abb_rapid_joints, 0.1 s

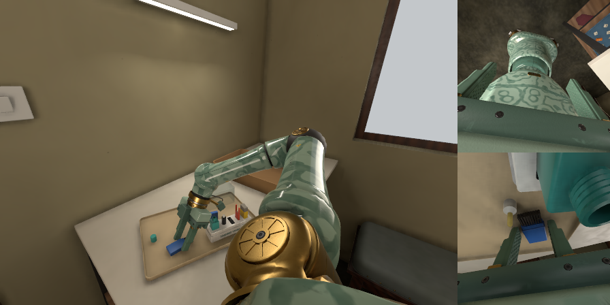R joints 77 113 -86 114 137 -56 -51, 367 -485 20, 32 38 -87, -76 65 1, 42. L joints 145 21 -92 120 164 -98 126, 325 35 235, -12 -1 -99, 0 -100 1, 110. Torso joints 178. Base. Head -81 21. Camera 157 -92 469, 15 -92 -36, -99 -16 0
T_ROB_R: MoveAbsJ [77.3,113.2,-85.8,114.1,136.6,-56.1,-50.5], vmax, fine, tool0;
T_ROB_R: g_MoveTo 42.4;
T_ROB_L: MoveAbsJ [144.7,20.9,-91.9,120.4,163.9,-98.0,125.5], vmax, fine, tool0;
T_ROB_L: g_MoveTo 110.0;
Set_torso [178.3];
Set_base [0.0,0.0,0.0];
Set_head [-80.6,20.8];

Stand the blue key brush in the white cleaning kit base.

T_ROB_R: MoveAbsJ [77.2,113.2,-85.8,114.2,136.6,-56.0,-50.5], vmax, fine, tool0;
T_ROB_R: g_MoveTo 28.8;
